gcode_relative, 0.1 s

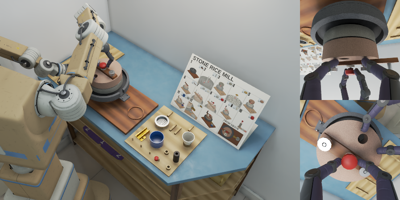R 514 -199 225, -1 0 -100, -3 100 0, 32, tips 0 -25 146, 0 23 146. L 461 -145 200, 56 -60 -58, 73 68 0, 50, tips 0 34 146, 0 -33 147. Base. Camera -493 -644 1229, 63 13 -77, 20 -98 0

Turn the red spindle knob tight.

T1 G91 G1 X-0.5 Y0.7 Z0.6 A0.5 B0.1 C10.6 S35.2
T2 G91 G1 X-0.1 Y0.3 Z0.1 A0.0 B0.0 C0.0 S52.4
